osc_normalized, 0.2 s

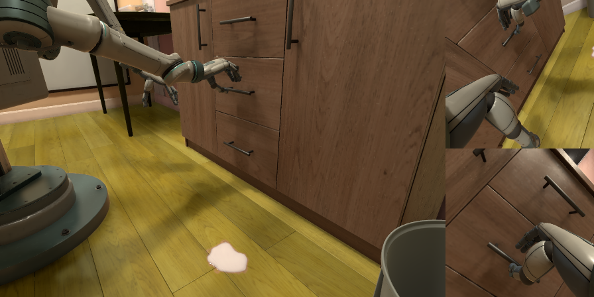R 685 257 410, 53 46 -71, 53 47 71, 33, tips 15 23 122, 21 71 123, 4 71 123, -12 72 119, -27 73 107. L 416 311 335, -1 0 -100, -98 -21 1, 93, tips 15 10 122, 21 -103 119, 4 -105 123, -13 -106 119, -28 -102 98. Camera 751 -608 533, -10 92 -38, 99 10 -3

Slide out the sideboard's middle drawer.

[0.075, 0.058, -0.094, 0.000, 0.000, 0.000, 0.42, 0.001, 0.010, 0.000, 0.000, -0.022, 0.000, 0.000, -0.022, 0.000, 0.000, -0.023, 0.000, 0.000, -0.037, 0.001, 0.000, 0.000, 0.000, 0.000, 0.000, 0.000, -1.00, 0.000, 0.000, 0.000, 0.000, 0.000, 0.000, 0.000, 0.000, 0.000, 0.000, 0.000, 0.000, 0.000, 0.000, 0.000]
